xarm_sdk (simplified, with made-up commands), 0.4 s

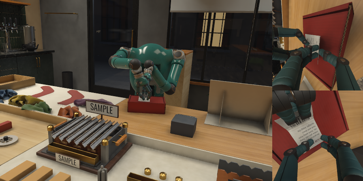R 633 -19 99, -6 34 -94, 39 88 29, 18, tips 0 -19 147, 12 16 147, -12 16 147. L 552 -30 107, 65 -7 -75, -76 -2 -65, 0, tips 0 11 144, 12 -4 146, -12 -4 145. Base. Camera 2037 6 530, -96 -6 -26, -8 100 4
right.set_servo_cartesian([632.8, -19.0, 99.4, 162.8, -10.6, 159.5])
right.set_gripper_position(122)
right.move_thumb(0.0, -19.4, 146.6)
right.move_index(11.5, 16.0, 146.8)
right.move_middle(-11.5, 15.6, 146.7)
left.set_servo_cartesian([551.6, -29.9, 107.3, -139.0, -3.7, -91.7])
left.set_gripper_position(0)
left.move_thumb(0.0, 10.6, 144.0)
left.move_index(11.5, -4.1, 145.7)
left.move_middle(-11.5, -4.5, 145.4)
base.move(0.0, 0.0, 0.0)

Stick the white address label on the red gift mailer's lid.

right.set_servo_cartesian([602.8, -20.0, 101.6, 158.2, -16.8, 168.1])
right.set_gripper_position(129)
right.move_thumb(0.0, -19.2, 146.1)
right.move_index(11.5, 15.4, 146.4)
right.move_middle(-11.5, 15.9, 146.8)
left.set_servo_cartesian([551.8, -29.8, 107.9, -139.1, -3.7, -91.7])
left.move_thumb(0.0, 8.1, 143.1)
left.move_index(11.5, -2.1, 145.4)
left.move_middle(-11.5, -3.5, 145.3)
